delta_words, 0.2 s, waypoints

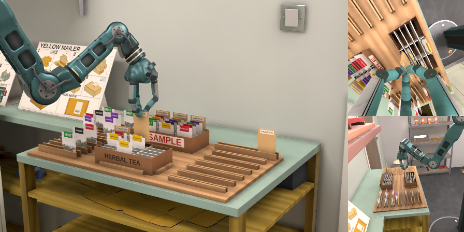R -103 451 1679, -1 100 -6, -100 0 5, 0, tips 0 -7 152, 9 5 152, -6 3 152. Base. Camera 614, 0 27 96, 100 1 0

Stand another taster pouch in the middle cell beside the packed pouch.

R left 1 down 6 tipaway 2t500509495i486492491m514492491 B500500500
